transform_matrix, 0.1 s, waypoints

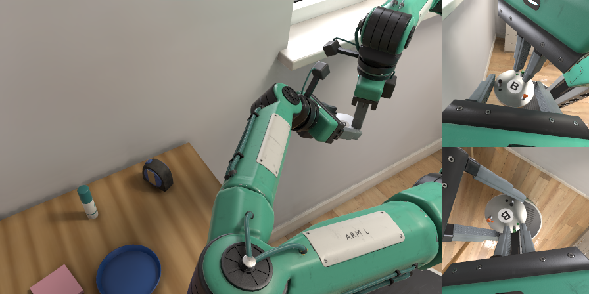R 340 155 1052, -1 1 -100, 53 -85 -1, 17. L 357 184 1044, -14 -85 -51, -99 16 1, 74. Camera -17 772 1645, 56 -40 -73, -58 -81 0
right matrix: 0.845 0.534 -0.010 0.340 0.534 -0.845 0.005 0.155 -0.006 -0.010 -1.000 1.052; gripper: 0.017
left matrix: -0.076 -0.987 -0.139 0.357 -0.507 0.158 -0.847 0.184 0.859 0.006 -0.513 1.044; gripper: 0.074

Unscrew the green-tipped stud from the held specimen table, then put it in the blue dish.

right matrix: 1.000 -0.029 -0.004 0.341 -0.029 -1.000 0.001 0.155 -0.004 -0.001 -1.000 1.053
left matrix: -0.074 -0.987 -0.141 0.357 -0.504 0.159 -0.849 0.185 0.860 0.008 -0.510 1.044; gripper: 0.064
